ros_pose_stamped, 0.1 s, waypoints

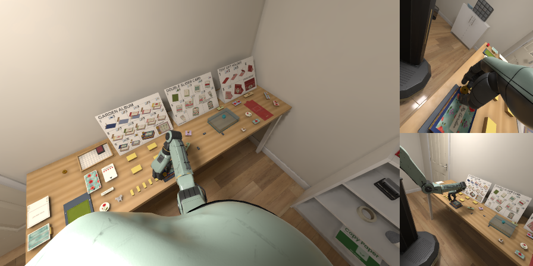R 286 420 58, -2 1 -100, -98 19 2, 29, tips 20 32 148, 31 80 150, 8 80 150, -13 49 80. Base. Head 33 52. Camera 93 40 928, 52 34 -79, 54 -84 0
pose: {position: {x: 0.2862, y: 0.4200, z: 0.0584}, orientation: {x: 0.635, y: -0.773, z: -0.010, w: 0.006}}
gripper: {position: 0.0285}
thumb: {thumb_x: 0.0196, thumb_y: 0.0323, thumb_z: 0.1483}
index: {index_x: 0.0308, index_y: 0.0801, index_z: 0.1503}
middle: {middle_x: 0.0077, middle_y: 0.0798, middle_z: 0.1503}
ring: {ring_x: -0.0133, ring_y: 0.0487, ring_z: 0.0797}
base: {forward: 0.0000, left: 0.0000, turn_left: 0.000}
head: {pan: 0.576, tilt: 0.906}

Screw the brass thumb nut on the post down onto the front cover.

pose: {position: {x: 0.2868, y: 0.4205, z: 0.0581}, orientation: {x: 0.631, y: -0.776, z: -0.005, w: 0.008}}
gripper: {position: 0.0272}
thumb: {thumb_x: 0.0197, thumb_y: 0.0333, thumb_z: 0.1488}
index: {index_x: 0.0308, index_y: 0.0776, index_z: 0.1503}
middle: {middle_x: 0.0077, middle_y: 0.0778, middle_z: 0.1503}
ring: {ring_x: -0.0133, ring_y: 0.0487, ring_z: 0.0798}
base: {forward: 0.0008, left: 0.0000, turn_left: 0.000}
head: {pan: 0.572, tilt: 0.908}
